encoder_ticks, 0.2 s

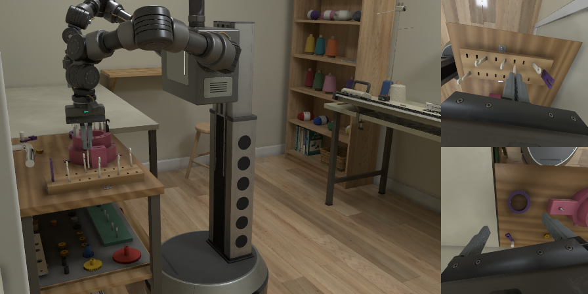R joints 130 44 -126 119 -71 21 146, 458 -328 219, 0 0 -100, -23 97 0, 110. L joints 110 34 -118 98 -71 14 55, 547 281 138, 0 -1 -100, 99 -13 0, 3. Torso joints 682. Base. Camera 807 1631 531, -45 -85 -29, -88 47 2
3529,2548,611,3408,1243,2286,3714,110,3298,2431,708,3163,1239,2206,2679,3,682,0,0,2048

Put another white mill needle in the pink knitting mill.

3530,2548,611,3406,1242,2287,3712,110,3361,2404,709,3197,1226,2260,2536,0,681,0,0,2048
